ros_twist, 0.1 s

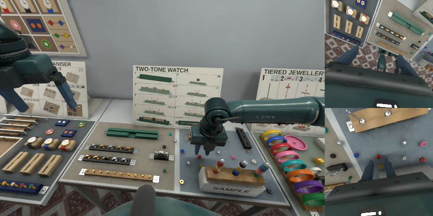R 362 -192 52, 0 -1 -100, -20 -98 1, 29. L 403 259 289, 1 0 -100, 0 -100 0, 110. Base. Camera 114 -10 494, 76 -9 -64, -11 -99 0

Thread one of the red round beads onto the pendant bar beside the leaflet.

right_twist: {linear: {x: -0.002, y: -0.004, z: -0.001}, angular: {x: 0.00, y: 0.00, z: 0.00}}
right_gripper: {position: 0.029}
left_twist: {linear: {x: 0.000, y: 0.000, z: 0.000}, angular: {x: 0.00, y: 0.00, z: 0.00}}
left_gripper: {position: 0.110}
cmd_vel: {linear: {x: 0.000, y: 0.000}, angular: {z: 0.00}}
